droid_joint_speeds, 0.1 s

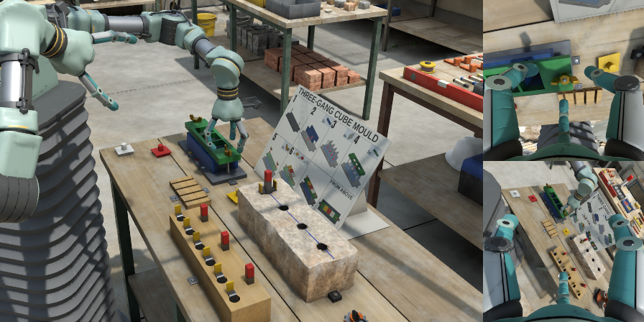R joints 69 35 -20 136 -114 110 -107, 358 -68 466, 19 79 -58, 97 -23 2, 142, tips 0 -82 147, 71 41 147, -71 41 147. L joints 78 52 -91 94 -127 96 -15, 511 323 118, 0 0 -100, 88 -47 1, 79, tips 0 45 146, 45 -26 146, -40 -22 147. Torso joints 455. Base. Camera 881 -1012 831, -21 85 -49, 97 24 0

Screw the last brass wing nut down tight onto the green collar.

[0.00, 0.00, 0.00, 0.00, 0.00, 0.00, 0.00, 0.00, 0.000, 0.000, 0.000, 0.000, 0.000, 0.000, 0.000, 0.000, 0.000, 0.08, 0.04, -0.06, -0.01, 0.07, -0.01, -0.46, 0.48, 0.000, 0.000, 0.000, 0.000, 0.000, 0.000, 0.011, 0.003, 0.001, 0.000, 0.000, 0.000, 0.00]
